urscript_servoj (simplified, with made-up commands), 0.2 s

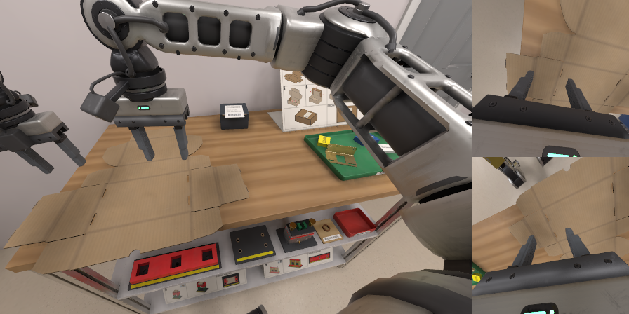R joints 108 14 -89 89 -73 96 -84, 418 -4 1022, 0 0 -100, 34 94 0, 59. L joints 94 36 -86 64 -84 95 20, 561 244 956, -1 -10 -99, -15 -98 10, 65. Torso joints 352. Base. Head -22 40. Camera 119 -32 1235, 71 -29 -64, -38 -93 0
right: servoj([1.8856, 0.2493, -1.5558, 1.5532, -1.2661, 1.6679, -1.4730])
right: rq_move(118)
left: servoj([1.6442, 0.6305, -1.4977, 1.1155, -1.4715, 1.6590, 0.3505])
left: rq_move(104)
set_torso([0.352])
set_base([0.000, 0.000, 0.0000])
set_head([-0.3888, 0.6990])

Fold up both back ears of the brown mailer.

right: servoj([1.8711, 0.2769, -1.6079, 1.5352, -1.2831, 1.6272, -1.1503])
right: rq_move(174)
left: servoj([1.6269, 0.6173, -1.5021, 1.0849, -1.4799, 1.6412, 0.3302])
left: rq_move(157)
set_base([0.000, 0.000, -0.0004])
set_head([-0.3877, 0.6991])
